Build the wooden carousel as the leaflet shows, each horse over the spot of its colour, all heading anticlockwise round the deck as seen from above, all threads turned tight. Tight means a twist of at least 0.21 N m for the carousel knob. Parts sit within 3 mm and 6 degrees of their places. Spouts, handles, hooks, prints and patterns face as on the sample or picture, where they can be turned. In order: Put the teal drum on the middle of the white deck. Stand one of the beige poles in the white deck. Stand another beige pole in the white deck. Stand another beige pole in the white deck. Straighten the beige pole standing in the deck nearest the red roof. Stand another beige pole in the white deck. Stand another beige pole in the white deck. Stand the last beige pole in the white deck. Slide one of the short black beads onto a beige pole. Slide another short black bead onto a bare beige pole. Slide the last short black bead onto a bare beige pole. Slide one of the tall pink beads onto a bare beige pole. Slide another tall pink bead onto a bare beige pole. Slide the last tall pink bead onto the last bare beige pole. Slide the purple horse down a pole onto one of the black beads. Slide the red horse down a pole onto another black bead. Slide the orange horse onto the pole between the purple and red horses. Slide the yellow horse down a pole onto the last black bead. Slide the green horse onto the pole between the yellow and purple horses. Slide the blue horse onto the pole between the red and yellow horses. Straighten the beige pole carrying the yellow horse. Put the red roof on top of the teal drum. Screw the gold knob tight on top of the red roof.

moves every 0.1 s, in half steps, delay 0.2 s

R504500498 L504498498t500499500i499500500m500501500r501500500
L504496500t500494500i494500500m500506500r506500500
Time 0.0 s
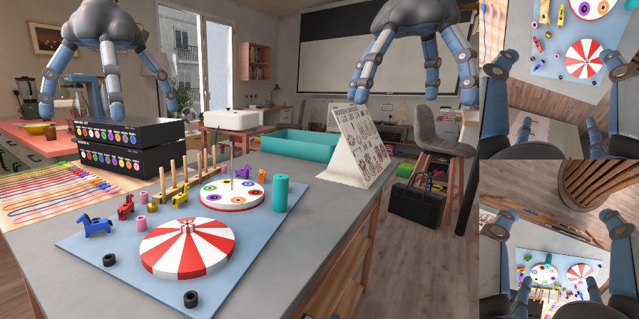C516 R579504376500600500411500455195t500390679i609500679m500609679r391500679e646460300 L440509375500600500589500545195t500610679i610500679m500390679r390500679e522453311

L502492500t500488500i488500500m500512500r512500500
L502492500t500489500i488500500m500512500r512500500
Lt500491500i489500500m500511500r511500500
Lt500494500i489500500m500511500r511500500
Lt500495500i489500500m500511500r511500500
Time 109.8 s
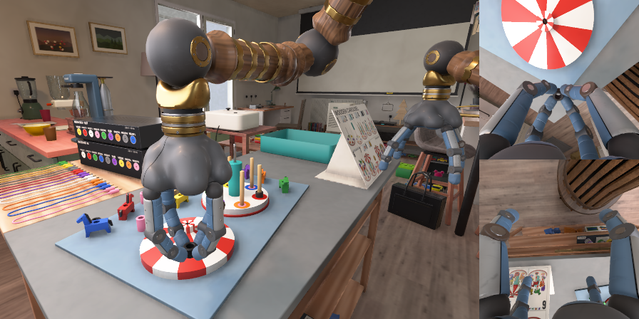C516 R630554419500600500400500498195t500390679i609500679m500609679r391500679e663512324 L481558338499600500566501575016t500516679i519500679m500481679r482500678e549479417

L512468600502494500500
L512470602502494500500e552438548
L514470602500496500500e552436544
L512470600500496498500e553442538
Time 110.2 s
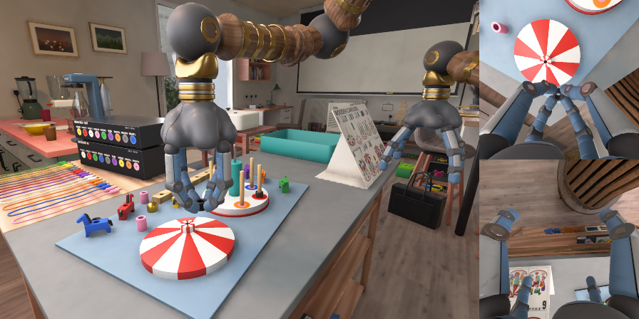C516 R630554419500600500400500498195t500390679i609500679m500609679r391500679e663512324 L483550359499600500562500578016t500516679i519500679m500481679r482500678e559467428

L512470600500494498500e551446532
L512470602502494500500e551446528
L512470602502496500500e551448524
L514470600500496500500e549450520
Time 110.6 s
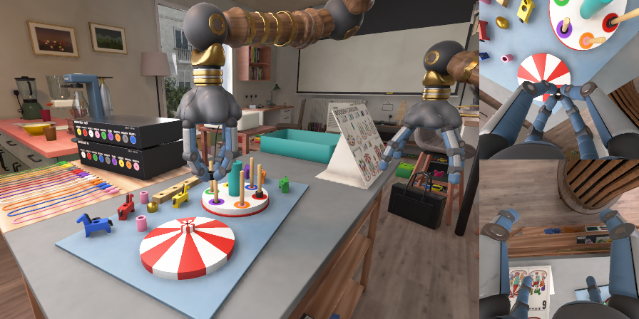C516 R630554419500600500400500498195t500390679i609500679m500609679r391500679e663512324 L485543382500600500559500581016t500516679i519500679m500481679r482500678e571454437

L514470600500494500500e545452516
L514470600500494500500e540454512
L512470602502494500500e536456511
L512470600502494500500e530456511
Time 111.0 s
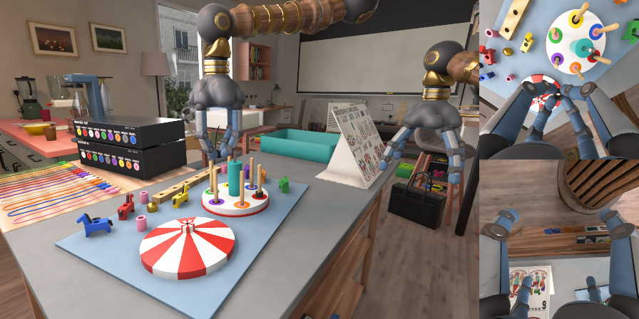C516 R630554419500600500400500498195t500390679i609500679m500609679r391500679e662512324 L487538402500600500556500583016t500516679i519500679m500481679r482500678e582443441

L514474600500496500500t500490494i486499492r513499493
L512490600500496500500
L512514594502496500500
L509548568502496502500e502514496
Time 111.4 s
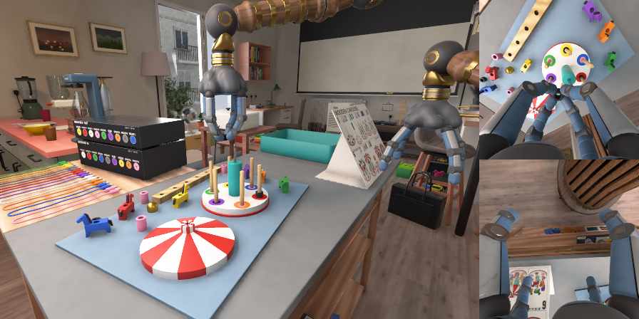C516 R630554419500600500400500498195t500390679i609500679m500609679r391500679e662512324 L490531427500600500552500585016t500516679i519500679m500481679r482500678e589434444

L505574538
L505570514
L502550500502500500500
L502524496
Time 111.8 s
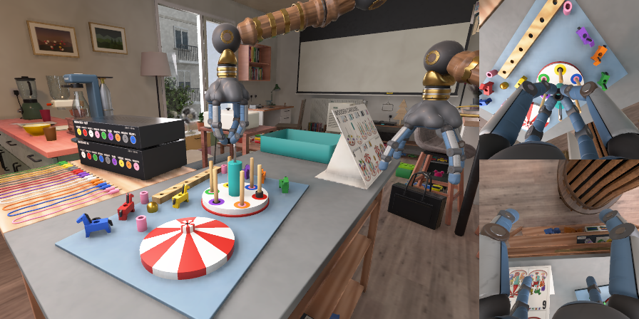C516 R630554419500600500400500498195t500390679i609500679m500609679r391500679e662512324 L491541443500600500550501587016t500516678i519500678m500480679r482500678e590436443

L502506494
hold
hold
L506500500
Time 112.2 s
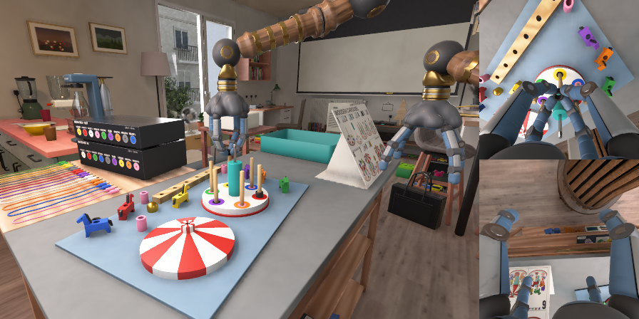C516 R630554419500600500400500498195t500390679i609500679m500609679r391500679e662512324 L491548444500600500550500587016t500516678i519500678m500480679r482500678e589441441

L508504504
L506506502
L504506500i486499493r514498493
L504508500
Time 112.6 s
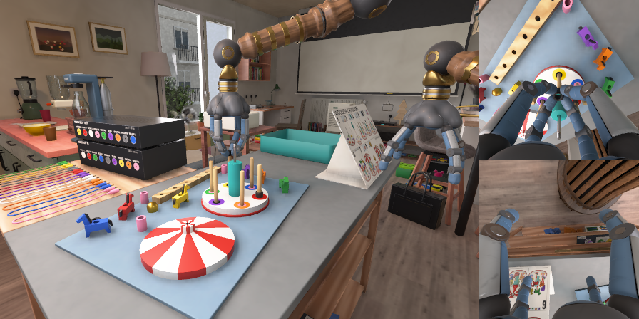C516 R630554419500600500400500498195t500390679i609500679m500609679r391500679e662512324 L492549444500600500550500587016t500516678i519500678m500480679r482500678e590441441

L502508498
L502504498
hold
hold
